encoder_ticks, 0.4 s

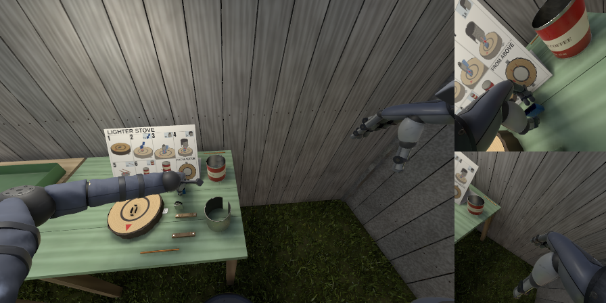R joints 36 124 -14 127 112 -60 27, 374 -379 421, 0 0 -100, 100 0 0, 96, tips 15 -12 123, 21 106 124, 4 106 125, -13 107 122, -28 104 102. L joints 74 36 -105 94 33 -62 78, 587 173 29, 0 14 -99, -100 1 0, 32, tips 15 -23 124, 24 -70 125, 6 -70 125, -10 -40 66, -21 -39 60. Torso joints 749. Base. Camera 134 -8 649, 75 -7 -65, -9 -100 0
2461,3458,1889,3496,3317,1371,2358,96,15,-12,123,21,106,124,4,106,125,-13,107,122,-28,104,102,2893,2461,854,3120,2422,1343,2936,32,15,-23,124,24,-70,125,6,-70,125,-10,-40,66,-21,-39,60,749,0,0,2048

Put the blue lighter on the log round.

2461,3458,1889,3496,3317,1371,2358,96,15,-12,123,21,106,124,4,106,125,-13,107,122,-28,104,102,2893,2461,854,3121,2422,1342,2937,22,15,-28,124,24,-66,125,6,-65,125,-10,-41,66,-21,-39,60,749,0,0,2048
